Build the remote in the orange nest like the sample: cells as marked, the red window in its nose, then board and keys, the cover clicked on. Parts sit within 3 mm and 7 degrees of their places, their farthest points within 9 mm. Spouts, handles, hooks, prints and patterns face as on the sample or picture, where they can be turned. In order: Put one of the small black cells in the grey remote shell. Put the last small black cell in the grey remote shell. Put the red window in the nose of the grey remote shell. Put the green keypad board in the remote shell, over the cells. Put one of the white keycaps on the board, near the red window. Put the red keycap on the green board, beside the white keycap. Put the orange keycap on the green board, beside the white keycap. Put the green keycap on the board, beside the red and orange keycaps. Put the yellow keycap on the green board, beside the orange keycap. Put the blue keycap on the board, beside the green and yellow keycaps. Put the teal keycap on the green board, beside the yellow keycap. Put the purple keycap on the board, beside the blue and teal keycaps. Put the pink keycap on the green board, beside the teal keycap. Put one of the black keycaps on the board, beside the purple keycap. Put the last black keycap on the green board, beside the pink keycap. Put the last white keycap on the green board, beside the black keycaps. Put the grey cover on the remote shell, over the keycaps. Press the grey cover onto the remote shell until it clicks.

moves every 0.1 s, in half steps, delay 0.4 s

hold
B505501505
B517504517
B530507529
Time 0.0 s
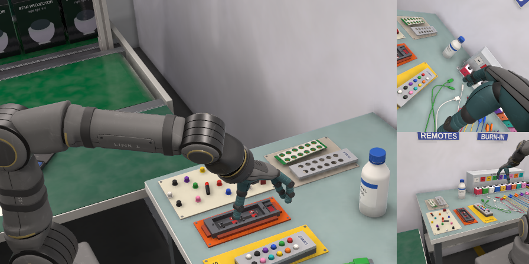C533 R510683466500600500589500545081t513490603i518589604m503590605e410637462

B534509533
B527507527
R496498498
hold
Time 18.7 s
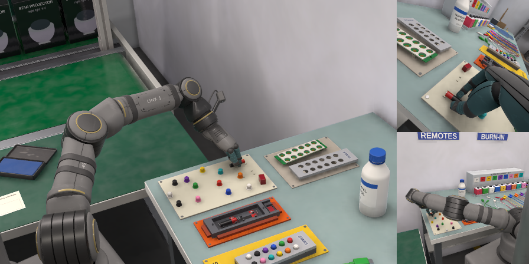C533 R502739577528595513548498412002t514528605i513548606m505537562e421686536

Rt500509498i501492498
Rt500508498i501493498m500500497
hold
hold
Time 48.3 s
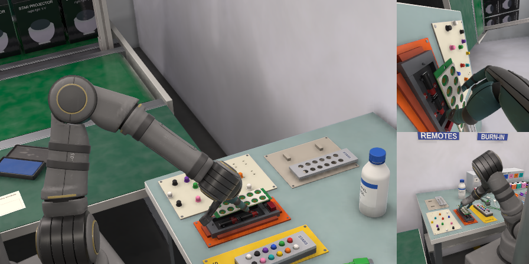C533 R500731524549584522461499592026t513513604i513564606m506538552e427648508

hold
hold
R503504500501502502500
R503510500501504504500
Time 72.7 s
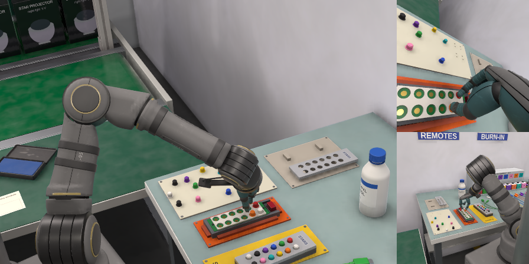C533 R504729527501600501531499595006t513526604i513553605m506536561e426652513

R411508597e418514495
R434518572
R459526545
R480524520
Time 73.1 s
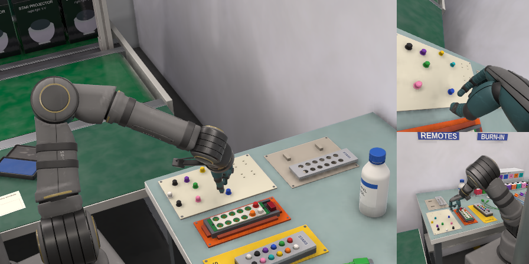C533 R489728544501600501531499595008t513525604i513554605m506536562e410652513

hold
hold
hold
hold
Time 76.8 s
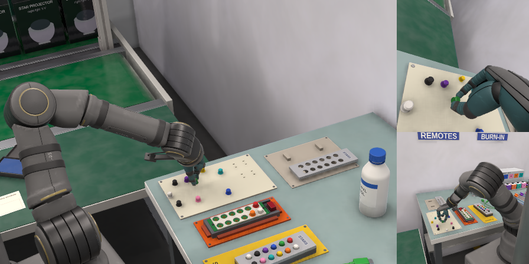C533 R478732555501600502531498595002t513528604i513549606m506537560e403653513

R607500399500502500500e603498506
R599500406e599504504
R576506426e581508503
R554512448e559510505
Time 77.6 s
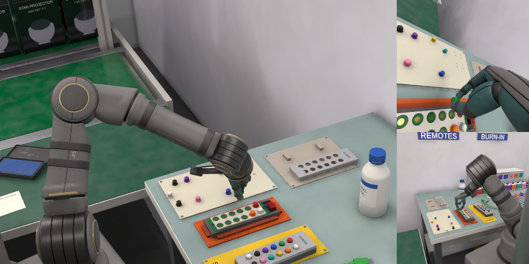C533 R505729530500600502532498595002t513528604i513549606m506537560e428652514

R502500499
hold
hold
R502506499
R503512500
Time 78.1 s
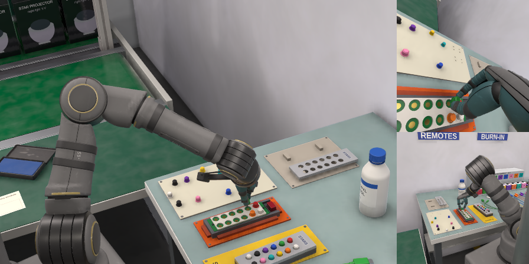C533 R506730528501600501532498595002t513528604i513549606m506537560e430653514

R503518500
R503520500
R502518499t500501500i500499500
R502516499t500499500i500501500
R502510499t500498500i500501500
Rt500498500i500502500
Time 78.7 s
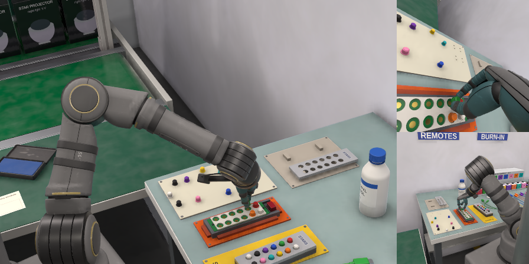C533 R506732528501600501532498595002t513528604i513549606m506537560e431654515

Rt500497500i499503500
Rt500498500i499505500m500500501
Rt501500500
Rt500501500
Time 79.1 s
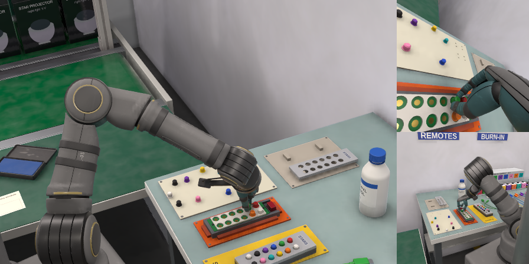C533 R507734528501600501532498595004t513526604i513550606m506537560e432654515

R500498500
R500488500
R498476504
R487466523m500500501
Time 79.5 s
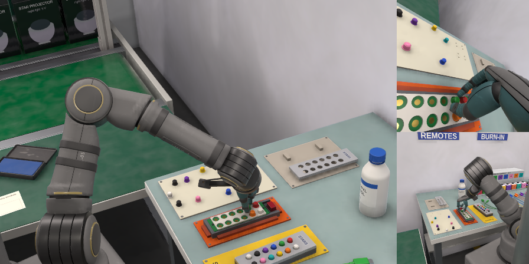C533 R507734528501600501532498595008t513525604i513554606m506537561e432654515

R474462548t500499500i500499499
R457472579
R446484600
R437492612e433508512
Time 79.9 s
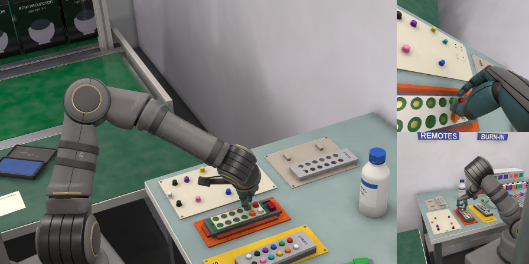C533 R506732529501600501532498595008t513526604i512555606m506537561e430653515

R434496617
R434498620
R434500620
R437506612
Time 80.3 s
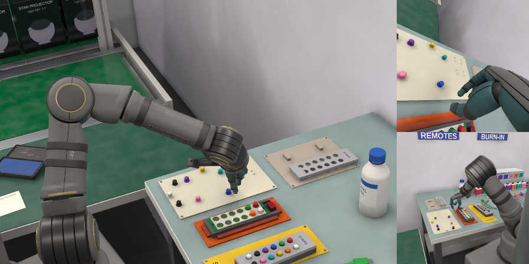C533 R499728543501600501532499595008t513525604i513553605m506537562e421652515

R443512600
R461520571
R478526543
R490520520
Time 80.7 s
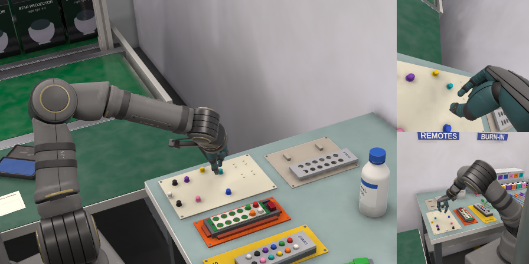C533 R487728564501600501532499595008t513525604i513553605m506537562e411655517

R498512507
hold
hold
hold
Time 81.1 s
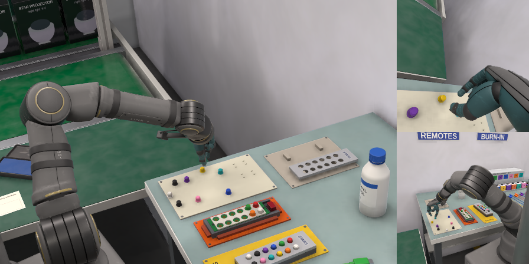C533 R483732571501600501532499595008t513525604i513553605m506537562e409658519

R497506500
R493512501
R490522503
R488530504
R491530502
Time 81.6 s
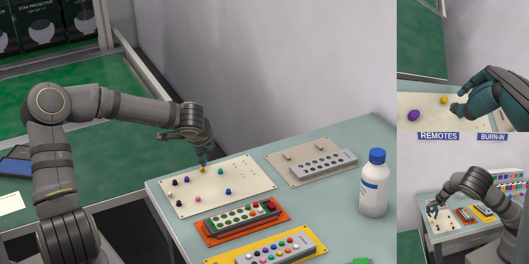C533 R483732572501600501532498595008t513525604i513553605m506537562e409658519

R496526501
R499518498
hold
hold
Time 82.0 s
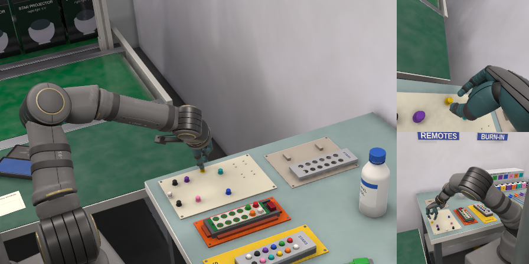C533 R481736573501600502532498595008t513525604i513553605m506537562e408659520

R502500499t500501500i500499500
Rt500504501i500497501
hold
Rt500504500i500496500
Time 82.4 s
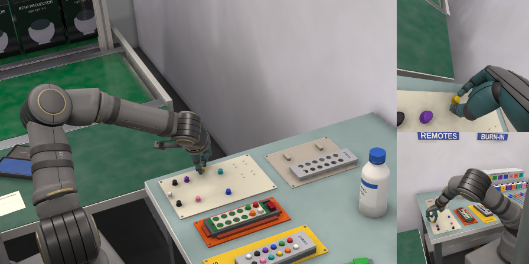C533 R480739573501600501532498595008t513525604i513553605m506537562e408660521

Rt500506500i501493500
Rt500506500
Rt500503499i500497499
Rm500500499
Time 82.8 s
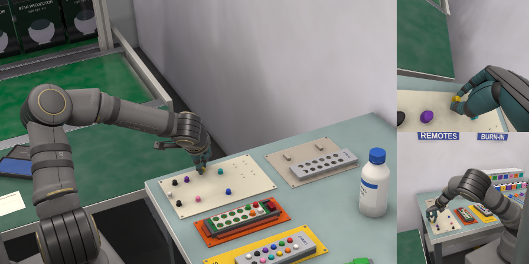C533 R480739573501600501532498595003t513528605i513551606m506537562e408660521

hold
hold
hold
hold
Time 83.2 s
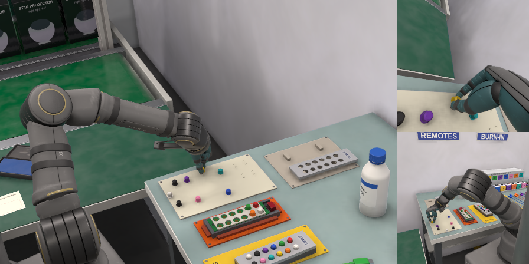C533 R480739573501600502532498595002t512529605i513549606m506537562e408660521

R502488499
R503474498
R505448491
R512432476
R525440445e505472474
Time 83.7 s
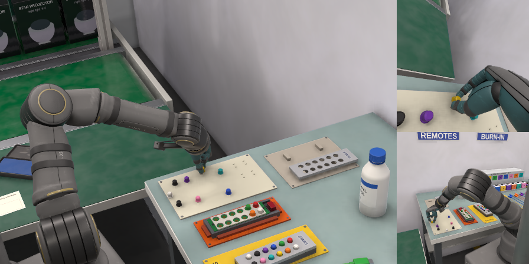C533 R480739573501600501532498595002t512529605i513549606m506537561e408660521

R541464413e519472475
R551484390e531474478
R555496379e542474480
R557498375e549478482
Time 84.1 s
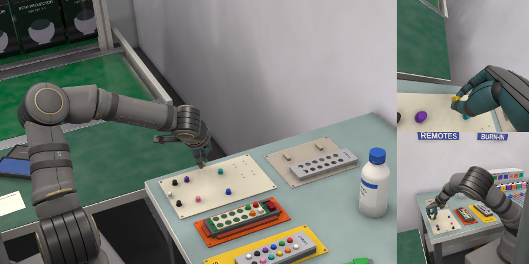C533 R481731571501600502532498595002t512529605i513549606m506537561e408656517

R557500375e553482484
R557500375e559486485
R558500376e563488484
R555500381e565492485
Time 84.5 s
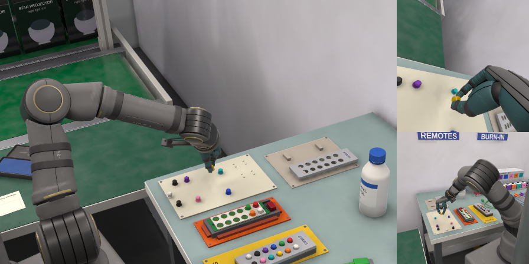C533 R489728554501600502532498595002t512529605i513549606m506537561e413652514

R549502394e563496487
R537508418e552500492
R525512445500500500500
R515510471
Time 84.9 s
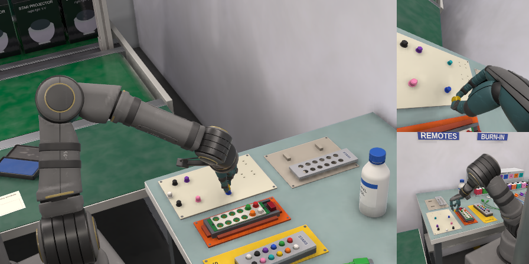C533 R498728535501600502532498595002t512529605i513549606m506537561e422650511

R507506487
R504502495
hold
hold
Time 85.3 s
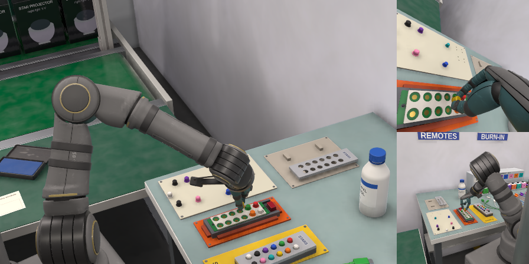C533 R503729522501600502531498595002t512529605i513549606m506537561e429650510

R502506499
R502512499
R502518499
R502520499t501502499i500498499m500500499
R502520499t500501500i500499500
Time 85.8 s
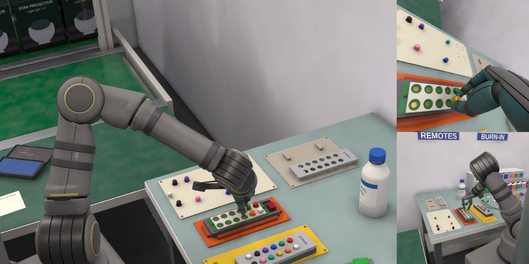C533 R504730521501600502531498595002t512529605i513549606m506537561e430650510

R500518500t500499500i500501500m500500501
Rt500499500i500501500m500500501
Rt500498500i500502500
Rt500497500i500503500
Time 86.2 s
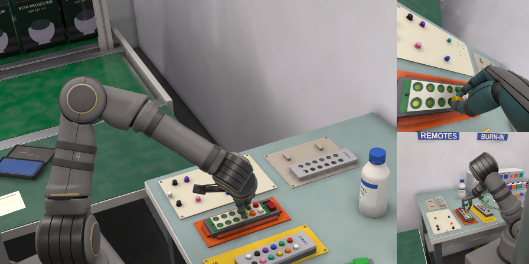C533 R504733521501600502532498595002t513529604i513550606m506537561e431651511

Rt500496500i499505500
Rt500498500i499505500
Rt500499500i499505500
R502500499
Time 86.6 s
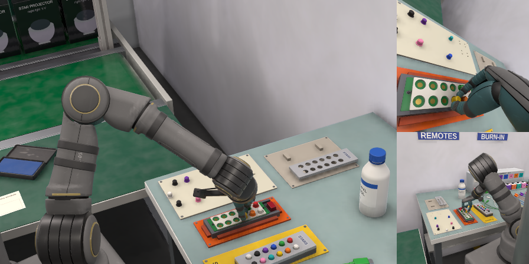C533 R504734521501600502532498595004t512527605i513551606m506537561e432651511

R502490499
R501478504
R495466526
R490462556i500498500
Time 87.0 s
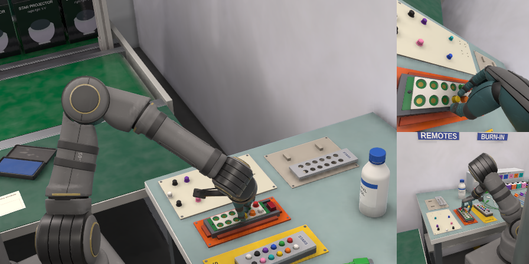C533 R504734521501600502532498595009t512524605i512556605m506537561e432651511

R482470588m500500501
R477482611
R475498618
R476508612i500499500e471524530
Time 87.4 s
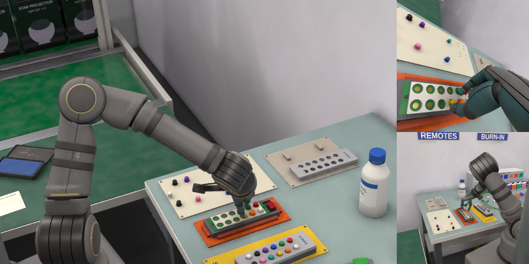C533 R503730524501600502531498595010t512524605i512556606m506537561e429650511

R483520582
R490526549
R496522521
hold
